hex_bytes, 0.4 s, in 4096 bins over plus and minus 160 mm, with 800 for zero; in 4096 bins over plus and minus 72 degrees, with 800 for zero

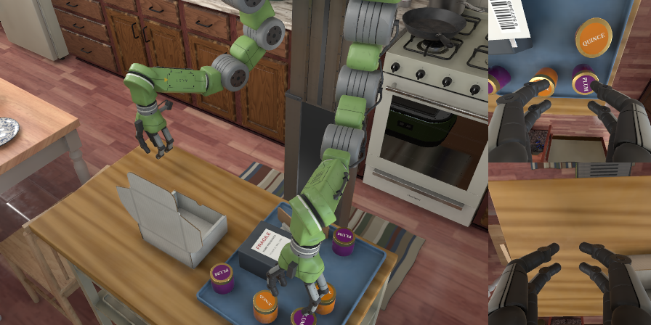R -313 880 1063, 0 100 0, 80 0 -60, 30, tips 18 -23 146, 18 23 146, -18 23 147, -18 -23 147. L 73 888 541, -12 99 -12, 80 2 -60, 62, tips 18 39 147, 18 -39 147, -18 -38 146, -18 39 146. Base. Camera 1004, -3 67 75, 100 4 0

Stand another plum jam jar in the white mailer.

7FF8097FD800800800C2880080080080080080080080080080080080077A9668277F4803807834800800800800800800800800800800800800800800800
